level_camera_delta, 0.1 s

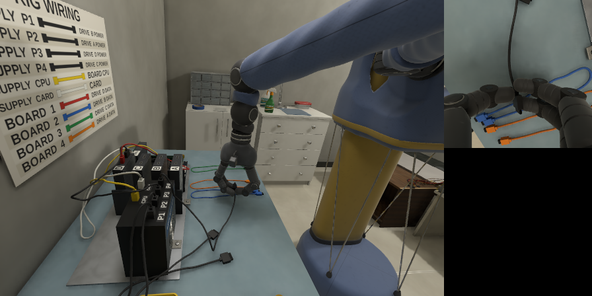R 66 393 531, -2 100 -5, -93 0 36, 1, tips 0 -16 158, 15 3 160, -15 13 159. Base. Camera 1231, 3 41 91, 100 -7 0

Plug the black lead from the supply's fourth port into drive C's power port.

R501505491499505499499t500504498i500496498m500498499 B500500500
